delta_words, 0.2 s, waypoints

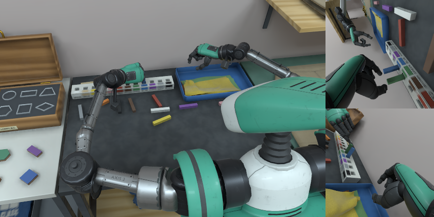R 145 689 949, -41 88 24, -77 -48 43, 17, tips 15 24 124, 15 69 126, 6 43 74, -10 40 66, -21 39 59. L -112 686 870, -10 50 86, -99 2 -13, 14, tips 15 -26 125, 16 -67 125, 7 -44 74, -10 -40 66, -21 -39 59. Base. Camera 1593, 1 72 70, 100 -1 0

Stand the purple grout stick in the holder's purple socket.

R right 0t501501499i500500500m500500500r501500500l500500500 L right 7 up 3 near 8 tipnear 2 ccw 2 tipright 2t500500499i500500500m500500500r500500500l500500500 B500500500
